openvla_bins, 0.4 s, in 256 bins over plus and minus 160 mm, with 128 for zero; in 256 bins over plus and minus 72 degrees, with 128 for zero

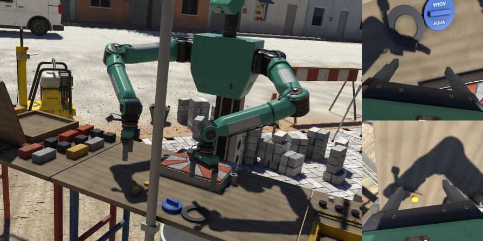R -228 142 1573, -10 95 29, 8 -29 95, 91. L 82 238 1448, -9 95 30, -62 -29 73, 110. Base. Camera 748, 9 -95 -30

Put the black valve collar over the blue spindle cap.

128 128 128 128 128 128 211 127 161 81 129 125 127 255 128 128 128
